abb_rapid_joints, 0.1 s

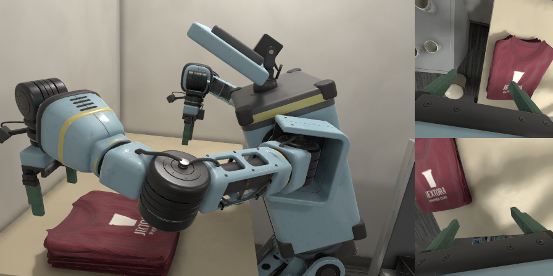R joints 128 48 -82 139 -74 85 -85, 323 -138 265, 8 17 -98, -5 -98 -18, 110. L joints 116 47 -74 79 -86 105 27, 565 324 276, 0 -11 -99, -12 -99 11, 110. Torso joints 434. Base. Camera 261 904 617, -1 -95 -31, -100 -2 9
T_ROB_R: MoveAbsJ [128.4,48.0,-82.4,138.7,-74.2,84.9,-84.5], vmax, fine, tool0;
T_ROB_R: g_MoveTo 109.7;
T_ROB_L: MoveAbsJ [116.3,47.3,-73.8,79.5,-86.0,104.7,26.8], vmax, fine, tool0;
T_ROB_L: g_MoveTo 110.0;
Set_torso [433.8];
Set_base [0.0,0.0,0.0];

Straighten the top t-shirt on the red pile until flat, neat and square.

Stop;
